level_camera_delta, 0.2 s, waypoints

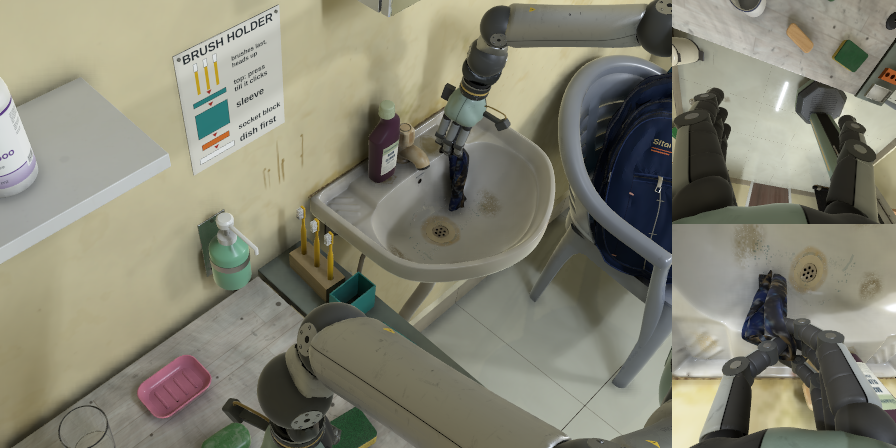R 264 1113 1208, -17 99 0, -54 -9 -84, 0, tips 0 -5 144, 23 2 146, 0 12 150, -23 -2 146. L -30 921 383, 0 100 0, 53 0 85, 126, tips 0 76 145, 23 -74 147, 0 -74 147, -23 -74 147. Base. Camera 1259, 1 75 66, 100 -1 0

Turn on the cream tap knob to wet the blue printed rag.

R477501528498486506500t500503499i500500500m500489496r500500500 L500500500 B500500500
